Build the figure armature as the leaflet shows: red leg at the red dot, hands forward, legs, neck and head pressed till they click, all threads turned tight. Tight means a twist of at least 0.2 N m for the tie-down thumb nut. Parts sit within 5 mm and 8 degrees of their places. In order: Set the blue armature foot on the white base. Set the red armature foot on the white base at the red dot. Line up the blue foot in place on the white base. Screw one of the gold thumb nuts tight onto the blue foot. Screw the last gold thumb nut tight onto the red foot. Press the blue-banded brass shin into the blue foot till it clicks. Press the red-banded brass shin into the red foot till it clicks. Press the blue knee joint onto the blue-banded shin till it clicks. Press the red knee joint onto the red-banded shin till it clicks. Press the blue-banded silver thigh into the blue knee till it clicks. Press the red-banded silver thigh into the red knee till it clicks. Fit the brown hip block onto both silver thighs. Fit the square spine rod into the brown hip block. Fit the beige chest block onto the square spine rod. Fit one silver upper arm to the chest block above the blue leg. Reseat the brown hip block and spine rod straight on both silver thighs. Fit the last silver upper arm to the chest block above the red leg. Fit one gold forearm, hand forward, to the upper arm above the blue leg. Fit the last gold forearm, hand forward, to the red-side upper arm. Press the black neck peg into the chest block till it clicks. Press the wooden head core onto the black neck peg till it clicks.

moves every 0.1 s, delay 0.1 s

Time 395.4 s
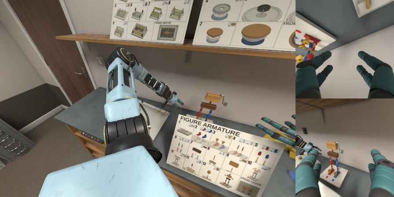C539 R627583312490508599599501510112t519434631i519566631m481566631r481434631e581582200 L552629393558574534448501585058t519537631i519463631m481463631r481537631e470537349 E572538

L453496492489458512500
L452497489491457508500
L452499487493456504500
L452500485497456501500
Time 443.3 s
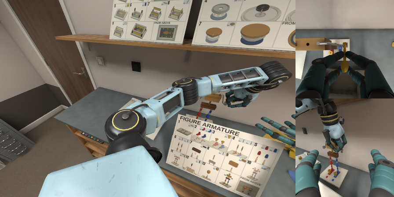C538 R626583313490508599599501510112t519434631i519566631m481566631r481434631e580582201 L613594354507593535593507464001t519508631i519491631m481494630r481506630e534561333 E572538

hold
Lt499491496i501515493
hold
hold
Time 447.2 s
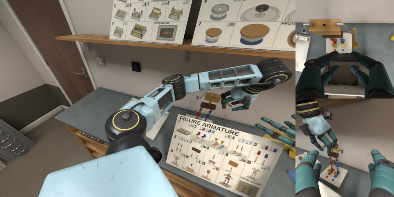C538 R626584313490508599599501510112t519434631i519566631m481566631r481434631e580582201 L599589344510594533593503464026t518521631i519479631m481479631r481521631e522561343 E572538

L429525521499503500500
L434531530500503500500
L439535535500504500500
L442538538500504500500
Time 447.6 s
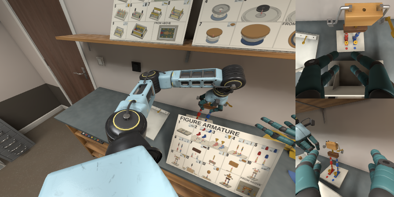C539 R626584312490508599599501510112t519434631i519566631m481566631r481434631e580582201 L576597350513593534592502460026t518521631i519479631m481479631r481521631e497562353 E572538

L444539539500504499500
L446540541501503499500
L447540542501503499500
L448540543501503499500
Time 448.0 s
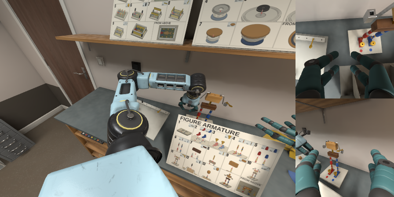C539 R626584312490508599599501510112t519434631i519566631m481566631r481434631e580582201 L557610363516593534590501455026t518521631i519479631m481479631r481521631e472561353 E572538

L449540543502504498500
L451541542502504498500
L453541540502504498500
L456541537502503498500
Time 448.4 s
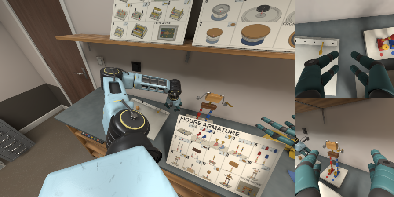C539 R627584312490508599599501510112t519434631i519566631m481566631r481434631e580582201 L540625378519592534588500452026t518521631i519479631m481479631r481521631e456556348 E572538

L459541534502503498500e489499494
L464542530
L470541525501502499500
L479536517
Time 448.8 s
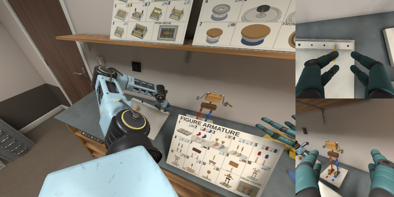C539 R627584312490508599599501510112t519434631i519566631m481566631r481434631e581582201 L526640391522591535586499448026t518521631i519479631m481479631r481521631e451554345 E572538

L488529509
L495518503
hold
L499502498
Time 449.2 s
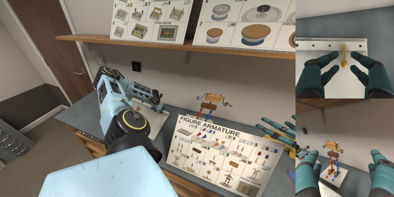C539 R627584312490508599599501510112t519434631i519566631m481566631r481434631e581582200 L521651396523591535585499447026t518521631i519479631m481479631r481521631e453556346 E572538

hold
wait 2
L500499499
hold
L501499500
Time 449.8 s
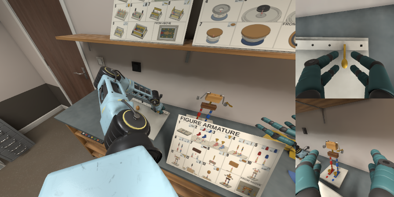C539 R627584312490508599599501510112t519434631i519566631m481566631r481434631e581582201 L521652396523591535585499448026t518521631i519479631m481479631r481521631e454556347 E572538

hold
hold
hold
hold
L498504498t500498500i500504499m500503499r500496499
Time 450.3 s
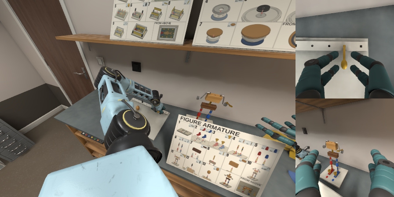C539 R627584312490508599599501510112t519434631i519566631m481566631r481434631e580582201 L521652396523591535585499448026t518521631i519479631m481479631r481521631e454556347 E572538

L498509498501500500500t500495499i500509498m500508498r500491498
L498513498t500499499i500503499m500503499r500497499
L499514498t500495499i500507498m500508498r500492498
L499512498t500502501i500497501m500497501r500503501
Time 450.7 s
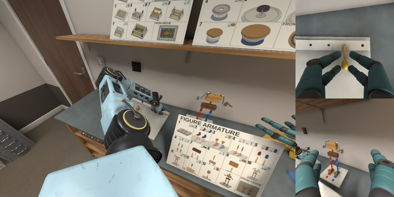C539 R627584312490508599599501510112t519434631i519566631m481566631r481434631e581582201 L521655396523591536585499448017t518518630i519484630m481484630r481516630e455557347 E572538

L499509498
hold
hold
hold
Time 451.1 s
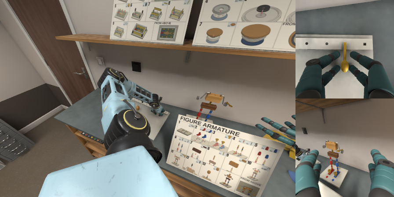C539 R627584312490508599599501510112t519434631i519566631m481566631r481434631e580582200 L521658396523590536585499448021t518519631i519482631m481482631r481518631e457558348 E572538

hold
L500499499
Lt500495500i500504500m500504500r500496500
hold
Lt500495500i500504500r500495500
Lt500495500i500504500m500504500r500495500
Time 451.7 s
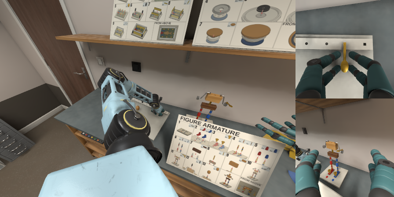C539 R627584312490508599599501510112t519434631i519566631m481566631r481434631e581582201 L521658396523590536585499448015t518515631i519484631m481484631r481516631e457558348 E572538

Lt500495500i500504500m500504500r500496500
Lt500495500i500504500m500504500r500495500
Lt500495500i500504500m500504500r500495500
Lt500495500i500504500m500504500
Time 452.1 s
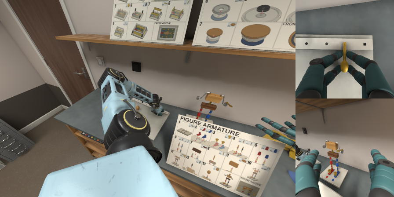C539 R627584312490508599599501510112t519434631i519566631m481566631r481434631e581582201 L521658396523590536585499447005t518510631i519488631m481488631r481511631e457558348 E572538

Lt500499500i500502500m500504500r500495500
Li500499500m500504500r500495500
Lm500504500
Lm500504500
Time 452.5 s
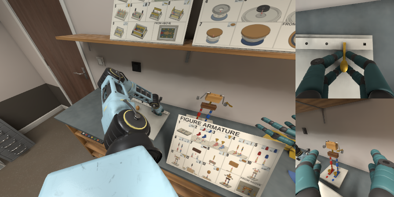C539 R627584312490508599599501510112t519434631i519566631m481566631r481434631e581582201 L521658396523590536585499447004t518509632i519488631m481492631r481506631e457558348 E572538

Lt500496498i500506498m500503498r500496498
Lt500492497i500512496m500508496r500491495
Lt500489495i500516493m500513493r500485492
Li500515493
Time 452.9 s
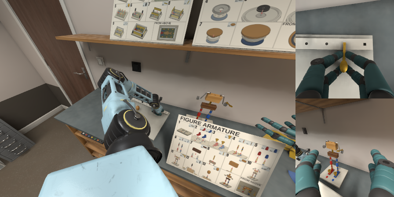C539 R627584312490508599599501510112t519434631i519566631m481566631r481434631e580582201 L521658396523590536585499447001t518507631i519490631m481493631r481505631e457558348 E572538

hold
Li500515493
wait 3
L499499498
hold
